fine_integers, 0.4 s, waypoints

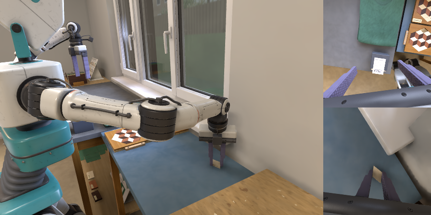R 530 -466 17, 15 9 -98, 54 -84 0, 28. L 399 347 316, 0 0 -100, 0 -100 0, 128. Base. Camera -97 -848 505, 64 69 -33, 72 -69 -6
53038,-46605,1689,-29589,-8611,-2675,2766,39907,34695,31643,31407,-7,-12,12800,0,0,0

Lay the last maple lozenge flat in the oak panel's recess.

52388,-46358,1690,-29562,-8584,-2534,4366,39952,34696,31622,31409,-8,-12,12800,0,0,2
